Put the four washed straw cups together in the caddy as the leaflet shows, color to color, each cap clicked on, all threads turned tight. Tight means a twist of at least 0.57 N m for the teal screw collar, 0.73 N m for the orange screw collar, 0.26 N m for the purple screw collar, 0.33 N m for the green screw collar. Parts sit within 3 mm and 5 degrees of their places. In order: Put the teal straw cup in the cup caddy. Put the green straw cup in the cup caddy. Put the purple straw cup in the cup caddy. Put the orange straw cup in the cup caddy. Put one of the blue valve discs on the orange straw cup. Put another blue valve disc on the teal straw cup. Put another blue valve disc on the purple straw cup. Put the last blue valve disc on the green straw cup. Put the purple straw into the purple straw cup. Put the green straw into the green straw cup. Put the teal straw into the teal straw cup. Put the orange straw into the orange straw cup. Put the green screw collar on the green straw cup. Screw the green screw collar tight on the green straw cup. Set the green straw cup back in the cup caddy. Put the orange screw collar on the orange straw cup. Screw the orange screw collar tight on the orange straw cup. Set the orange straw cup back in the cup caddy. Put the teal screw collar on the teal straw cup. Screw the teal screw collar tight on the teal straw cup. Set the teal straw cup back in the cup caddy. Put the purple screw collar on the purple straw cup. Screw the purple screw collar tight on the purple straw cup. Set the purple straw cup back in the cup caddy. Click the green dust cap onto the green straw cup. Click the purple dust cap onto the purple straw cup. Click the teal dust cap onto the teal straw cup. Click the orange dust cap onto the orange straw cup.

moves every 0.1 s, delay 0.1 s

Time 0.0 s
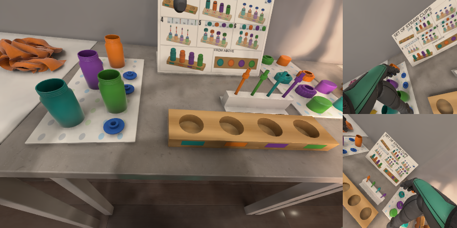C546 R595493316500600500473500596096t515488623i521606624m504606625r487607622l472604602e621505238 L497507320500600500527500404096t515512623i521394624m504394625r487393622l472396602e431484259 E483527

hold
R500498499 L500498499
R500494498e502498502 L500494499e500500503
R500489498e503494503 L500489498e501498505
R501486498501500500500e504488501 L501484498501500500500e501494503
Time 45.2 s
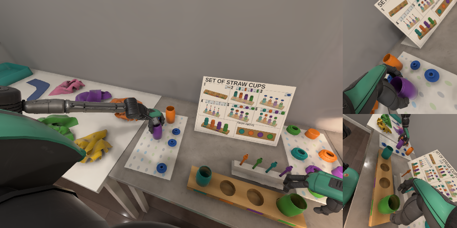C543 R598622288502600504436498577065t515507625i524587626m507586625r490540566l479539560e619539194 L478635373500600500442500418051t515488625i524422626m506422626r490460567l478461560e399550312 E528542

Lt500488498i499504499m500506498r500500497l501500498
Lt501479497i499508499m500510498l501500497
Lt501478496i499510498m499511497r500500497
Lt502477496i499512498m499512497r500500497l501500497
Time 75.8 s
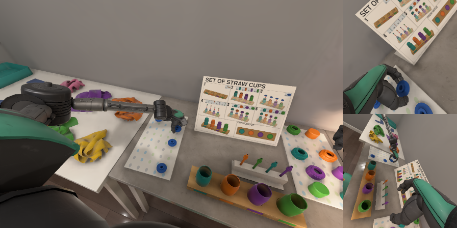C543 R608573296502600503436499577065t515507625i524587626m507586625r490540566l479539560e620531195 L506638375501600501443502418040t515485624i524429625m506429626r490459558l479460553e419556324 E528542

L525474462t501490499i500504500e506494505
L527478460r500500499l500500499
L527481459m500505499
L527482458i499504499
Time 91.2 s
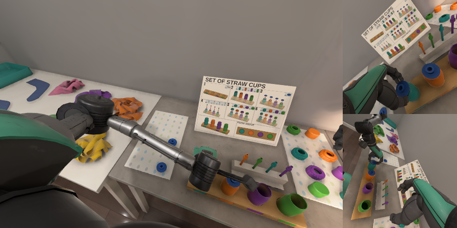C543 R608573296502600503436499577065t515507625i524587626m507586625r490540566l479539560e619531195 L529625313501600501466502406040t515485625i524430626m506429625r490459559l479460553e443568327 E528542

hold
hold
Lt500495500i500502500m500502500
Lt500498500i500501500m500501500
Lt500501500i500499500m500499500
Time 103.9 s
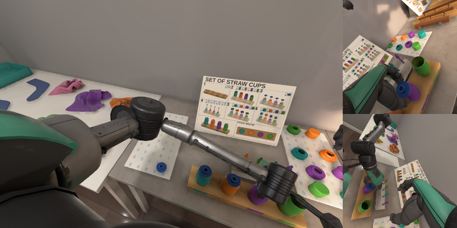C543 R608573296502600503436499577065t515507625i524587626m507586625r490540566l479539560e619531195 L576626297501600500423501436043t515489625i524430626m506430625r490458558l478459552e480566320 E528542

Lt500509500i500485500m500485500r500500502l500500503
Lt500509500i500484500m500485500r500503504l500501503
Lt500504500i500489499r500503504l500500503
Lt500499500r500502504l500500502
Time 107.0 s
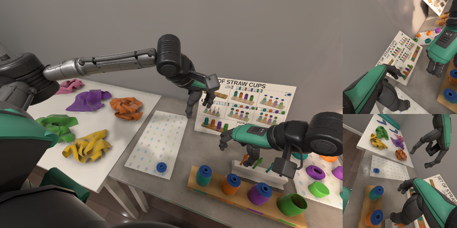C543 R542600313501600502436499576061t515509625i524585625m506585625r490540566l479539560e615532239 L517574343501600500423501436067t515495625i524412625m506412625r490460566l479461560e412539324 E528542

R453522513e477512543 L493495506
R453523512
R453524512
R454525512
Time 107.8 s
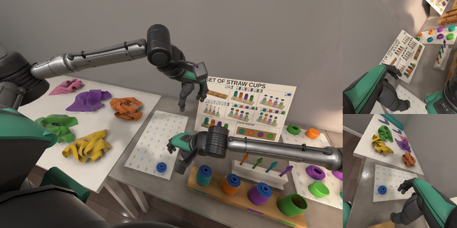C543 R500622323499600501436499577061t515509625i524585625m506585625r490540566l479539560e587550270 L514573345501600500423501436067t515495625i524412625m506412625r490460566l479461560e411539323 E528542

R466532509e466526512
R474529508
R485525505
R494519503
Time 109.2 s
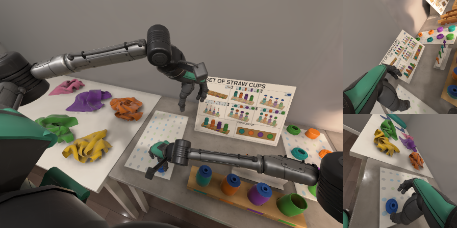C543 R485640328499600501436499577061t515509625i524585625m506585625r490540566l479539560e573561273 L514573345501600500423501436067t515495625i524412625m506412625r490460566l479461560e411539323 E528542

R502520501t500505500i500497500m500497500r500501500
R500517500t500499500i500499500m500499500r500500501
R500512499
R501507499m500501500
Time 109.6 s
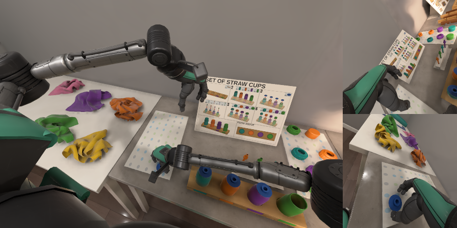C543 R487647328499600501436499577054t515513625i524582625m506582625r490541566l478540560e571566272 L514573345501600500423501436067t515495625i524412625m506412625r490460566l479461560e411539323 E528542

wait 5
Rt501498500
hold
hold
R500501500
Rt500502500i500497500m500497500
Rt500505500i500495500m500495500
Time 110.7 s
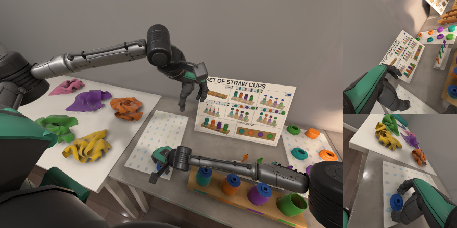C543 R487649328500600501436499577056t515512624i524582625m506582625r490540566l478540560e571566272 L514573345501600500423501436067t515495625i524412625m506412625r490460566l479461560e411539323 E528542

Ri500495500m500495500
Ri500495500m500495500
Ri500495500m500495500
Rt501505500i500495500m500495500
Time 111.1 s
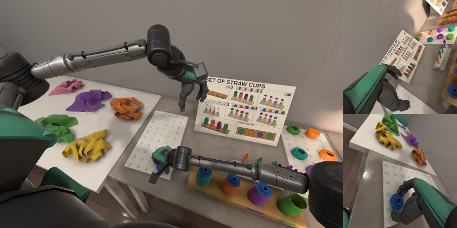C543 R487649328500600501436499577047t514513624i524575626m506575625r490540566l478540560e571566272 L514573345501600500423501436067t515495625i524412625m506412625r490460566l479461560e411539323 E528542

Rt501500500i500495500m500495500
Ri500495500m500495500
Ri500494500m500495500
Ri500494500m500495500
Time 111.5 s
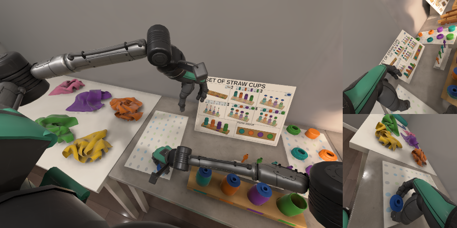C543 R487649328499600501436499577042t515512624i524569626m506569626r490540566l478540560e571566272 L514573345501600500423501436067t515495625i524412625m506412625r490460566l479461560e411539323 E528542

Rt500503500i500499500m500499500
Rt500508499i500498499m500499499r500500499l501500499
Rt501511499i500497499m500498499r500500497l501500497
Rt501510499
Rt501510499i499495499m500496499r500500497
Rr500500497l500500498
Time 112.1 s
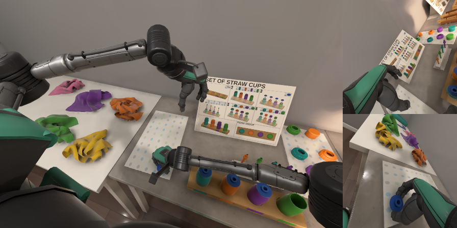C543 R487649328499600501436499577041t515513624i524569626m506569625r490540564l479540557e571567272 L514573345501600500423501436067t515495625i524412625m506412625r490460566l479461560e411539323 E528542

Rr500500497l500500498
R500499500r500500497l500500498
R501493500r500500497l500501498e502494502
R501485501e505489503
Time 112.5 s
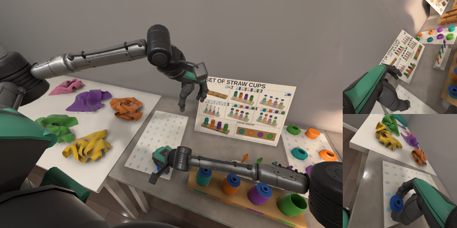C543 R487648328499600501436499577040t515513624i524568626m506568625r490540560l479540555e571566272 L514573345501600500423501436067t515495625i524412625m506412625r490460566l479461560e411539323 E528542

R502473499e510484503
R505463498r500501499l500501498e515479503
R512455496e522473500
R519453494e528470496
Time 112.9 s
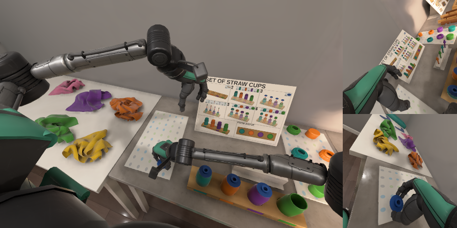C543 R489633327499600502436498577040t515513624i524568626m506568625r490541558l478541552e578557273 L514573345501600500423501436067t515495625i524412625m506412625r490460566l479461560e411539323 E528542

R528455490r499501499e532469491
R535461487e535471485
R540466486e538473478
R544472485e537477473
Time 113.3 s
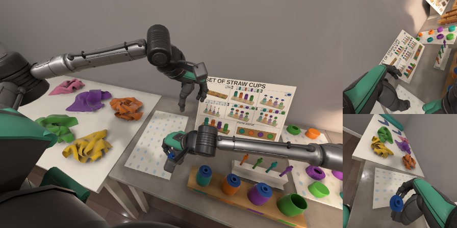C543 R501617323499600502436498577040t515513624i524568626m506568625r490541557l478542552e589547269 L514573345501600500423501436067t515495625i524412625m506412625r490460566l479461560e411539323 E528542

R547478483e538477467
R549483482
R550487482
R551490482
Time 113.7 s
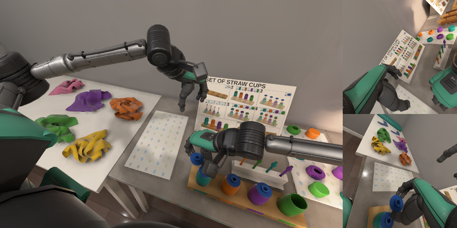C543 R522608315499600502436498577040t515513624i524568626m506568625r490541557l478542552e605538255 L514573345501600500423501436067t515495625i524412625m506412625r490460566l479461560e411539323 E528542

R552493482
R553496482e520490453
R552498481
R552500481
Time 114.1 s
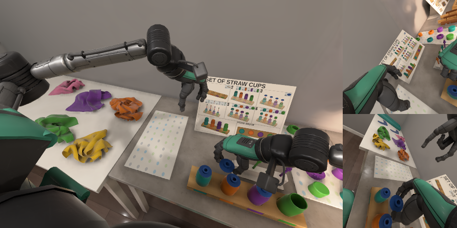C543 R544605307499600502436498577040t515513624i524568626m506568625r490541557l478542552e617533234 L514573345501600500423501436067t515495625i524412625m506412625r490460566l479461560e411539323 E528542

R552503481499500499500
R553506482
R552508482
R551509482
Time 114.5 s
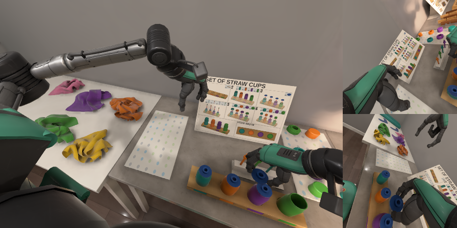C543 R569607298499600501436498577040t515513624i524568626m506568625r490541557l478542552e621535208 L514573345501600500423501436067t515495625i524412625m506412625r490460566l479461560e411539323 E528542

R551512482
R549514483e497502474
R542517485
R534519488
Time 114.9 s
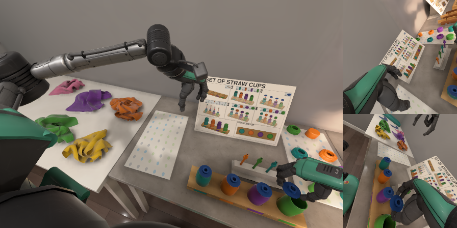C543 R588612292499600501436498577040t515513624i524568626m506568625r490541557l478542552e620537197 L514573345501600500423501436067t515495625i524412625m506412625r490460566l479461560e411539323 E528542

R523519491
R512514496
R505508499
hold
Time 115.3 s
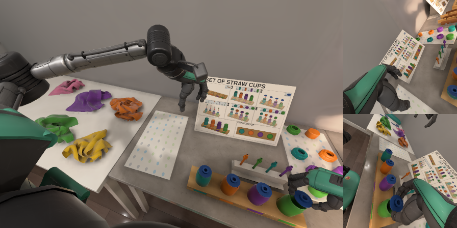C543 R597619288499600501436499577040t515513624i524568626m506568625r490541557l478542552e619539194 L514573345501600500423501436067t515495625i524412625m506412625r490460566l479461560e411539323 E528542

hold
hold
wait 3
R501504501
R502508501
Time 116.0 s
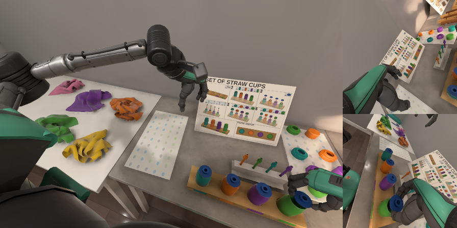C543 R597619288500600501436499577040t515513624i524568626m506568625r490541557l478542552e619539195 L514573345501600500423501436067t515495625i524412625m506412625r490460566l479461560e411539323 E528542

R502509501
R501507500
R500506500
R500504500
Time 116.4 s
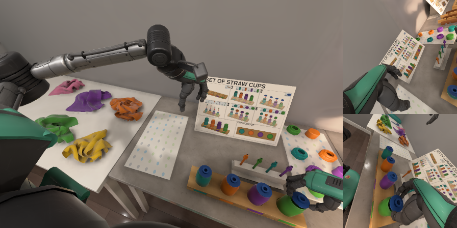C543 R597623289499600501436499577040t515513624i524568626m506568625r490541557l478542552e620539196 L514573345501600500423501436067t515495625i524412625m506412625r490460566l479461560e411539323 E528542

R500504500
R500504500t502510500r500501500
R500503500
hold
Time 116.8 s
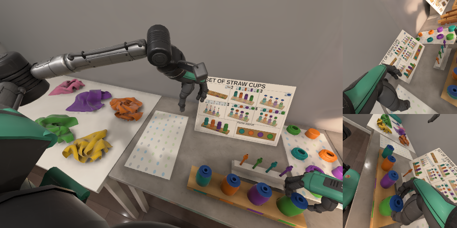C543 R597625289500600501436499577040t515513624i524568626m506568625r490542557l478542552e620540197 L514573345501600500423501436067t515495625i524412625m506412625r490460566l479461560e411539323 E528542

hold
Rt501505500i500498500m500498500
Rt500500499i500499500m500499500
Rt500499500i500501500m500501500
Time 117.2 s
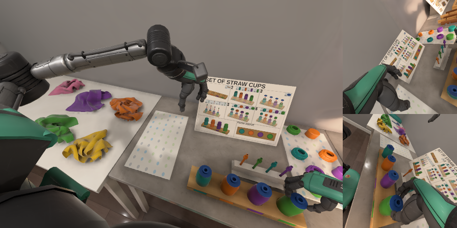C543 R598625289500600501436499577041t515513625i524569626m506568626r490542557l478542552e620540197 L514573345501600500423501436067t515495625i524412625m506412625r490460566l479461560e411539323 E528542

Rt500498500i500502500m500502500
Rt500498500i500503500m500503500
Rt500498500i500503500m500503500
Rt500494500i500512500m500512500r500499503l500499501
Rt500490500i500516500m500517500r500497504l500500503
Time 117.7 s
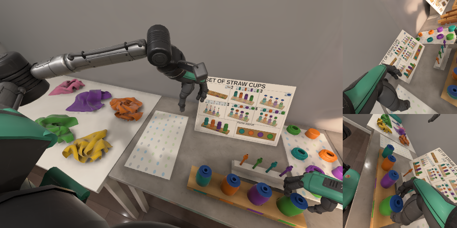C543 R597625289500600501436499577047t515510624i524572626m506571626r490542557l478542552e620540197 L514573345501600500423501436067t515495625i524412625m506412625r490460566l479461560e411539323 E528542

Rt500493500r500498506l501498505
Rt500498500l500499503
Rt500503500r500501503
Rt500504500r500500502l500500502
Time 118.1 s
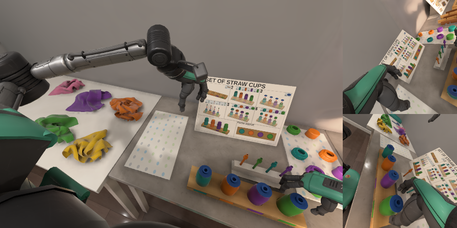C543 R597625289500600501436499577070t515502624i524587626m506588626r490540563l478540556e620540197 L514573345501600500423501436067t515495625i524412625m506412625r490460566l479461560e411539323 E528542

Rr500500502
hold
Rl501500501
hold
Rl500500501
R500496500
R500490500l500499501
R499482500
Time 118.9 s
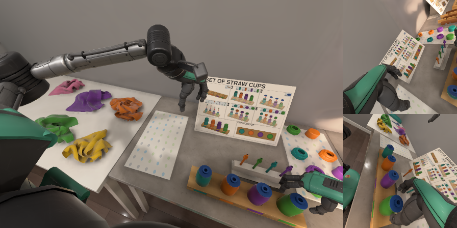C543 R597625289500600501436499577067t515506624i524587626m506588626r490540566l478540559e620540197 L514573345501600500423501436067t515495625i524412625m506412625r490460566l479461560e411539323 E528542

R499474500
R500473500
R500479500
R500487500
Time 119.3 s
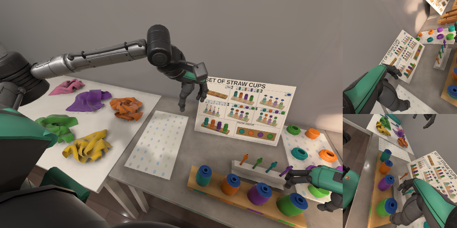C543 R597615289500600501436499577067t515506624i524587626m506588626r490540566l478539559e619538193 L514573345501600500423501436067t515495625i524412625m506412625r490460566l479461560e411539323 E528542

R500495500500500500500
hold
hold
hold
Rt500499500i499501500m500499499
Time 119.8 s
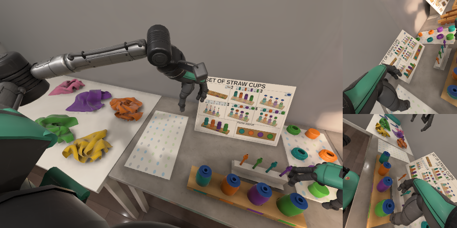C543 R597612289500600501436499577067t515506624i524587626m506588626r490540566l478539559e619538192 L514573345501600500423501436067t515495625i524412625m506412625r490460566l479461560e411539323 E528542

Rt500496500i498506500m499488496
Rt500489500i495512500m499466480
Rt500485499i494515498m500460462
Rt500486499i493512498m501471459
Ri496506498
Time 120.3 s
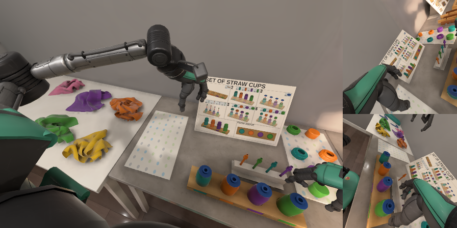C543 R597612289500600501436499577067t515496624i519600626m505555605r490540566l478539559e619538192 L514573345501600500423501436067t515495625i524412625m506412625r490460566l479461560e411539323 E528542

hold
Rm500499494
Rm500500495
hold
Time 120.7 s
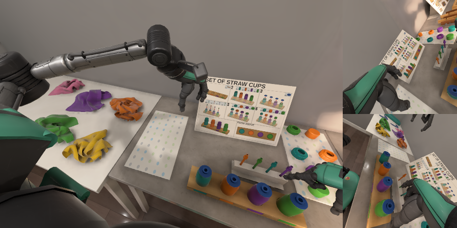C543 R597612289500600501436499577072t515488623i515606624m506543577r490540566l478539559e619538192 L514573345501600500423501436067t515495625i524412625m506412625r490460566l479461560e411539323 E528542

hold
hold
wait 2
R502500507500502500500t500502501i499492502
R506501516500505500500t500508502i499486502
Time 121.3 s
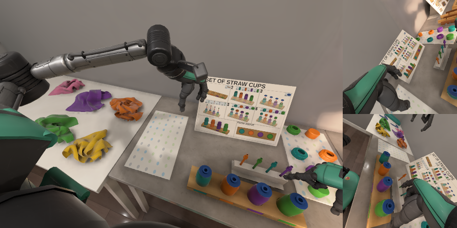C543 R598612290500600501437499578071t515488623i515604624m506544574r490540566l478539559e619538193 L514573345501600500423501436067t515495625i524412625m506412625r490460566l479461560e411539323 E528542

R510502527500508500500t500512501i500483501e505495524
R512503536500510500500t500514501i500488500e505496532 Le498497499
R514502541499512499500i500489500e503499535
R513503539499512500500i500488500e501498535
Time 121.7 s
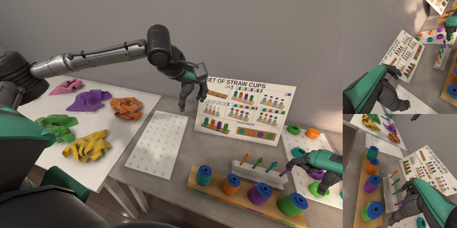C543 R603613304500600500449500586046t515503626i515585625m506544574r490540566l478539559e621537206 L514573345501600500423501436067t515495625i524412625m506412625r490460566l479461560e411538323 E528542

R510503530500509500500t500503498i500488500
R507501520501506499500t500508499i500489500
R503501510501504499500t500510500i500495500
R501499503t500511500i500496500
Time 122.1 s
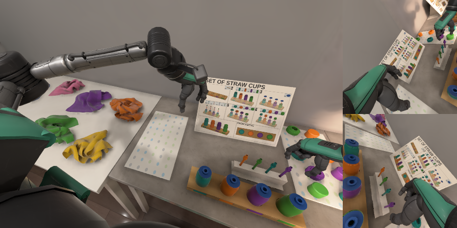C543 R606615314500600500458500591032t515511624i515572626m506544574r490540566l478539559e621537215 L514574345501600500423501436067t515495625i524412625m506412625r490460566l479461560e411538323 E528542

R500499499500500500500t500511500
R500499499t500502500
Rt500503500i500494499m500500499r500500499l500500499
Ri500499500m500500501r500501500l501500500
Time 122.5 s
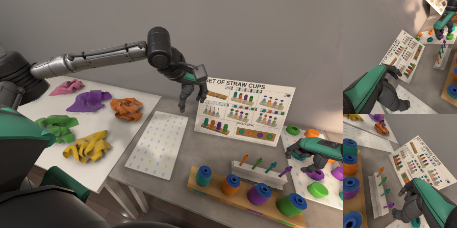C543 R606614314500600500458500591024t515518624i515570625m506544574r490540566l478539559e621537215 L514574345501600500423501436067t515495625i524412625m506412625r490460566l479461560e411538323 E528542

R500500500t500505500i500501500m500500501
Ri500499500m500500501
Rt501507499i501494499m500500497r500500497l500501498
Rt500502500i500501500m499500500r500499500l500500501
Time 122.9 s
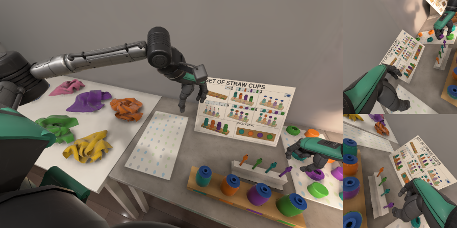C543 R606614314500600500458500591017t515523624i515567625m506543574r490541565l479539559e621537215 L514574345501600500423501436067t515495625i524412625m506412625r490460566l479461560e411538323 E528542

R500501500t500502500i500499500m500500501r500500501l500500501
R501505500m500500501l500500501
R502511500t500505499i500494499m500500498r500501499l500500498
R502516500t500501500i499500500m500501500r500499500l500500499
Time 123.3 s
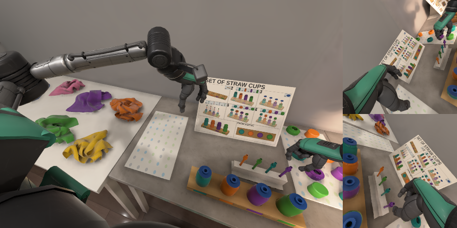C543 R607617314500600500458500591014t515526624i516566625m506543573r490541566l479539559e621538216 L514574345501600500423501436067t515495625i524412625m506412625r490460566l479461560e411538323 E528542

R501519500t500505499i500497499m500500499r500500499
R501516500t500500501i500502501m500500502r500500501l500500501
R500512500t500502500i500498500m500500501
Rt500505499i501494499m500500498r500500498l500501498
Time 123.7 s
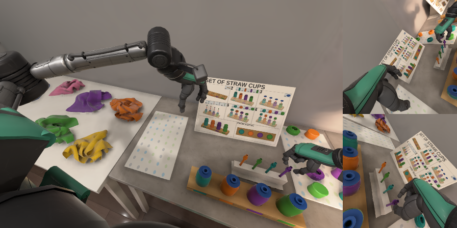C543 R607623314500600500458500591011t515528624i515566625m506543574r490540566l479539559e620540217 L514574345501600500423501436067t515495625i524412625m506412625r490460566l479461560e411538323 E528542

Rt500499500i500501500m500500501r500500501l500500501
Rm500500501r500500501
R500500499i499504501r500500501l500500501
hold
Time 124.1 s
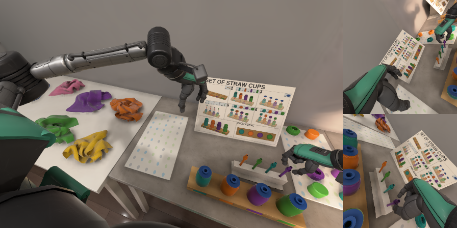C543 R607624314500600500458500591012t515528624i516566625m506543574r490540566l478539560e620541217 L514574345501600500423501436067t515495625i524412625m506412625r490460566l479461560e411538323 E528542

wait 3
Rt500503500i500497500
Rt500505500i500495500
Rt500505500i500495500
Rt500504500i501494500
Rt500504500i501494500
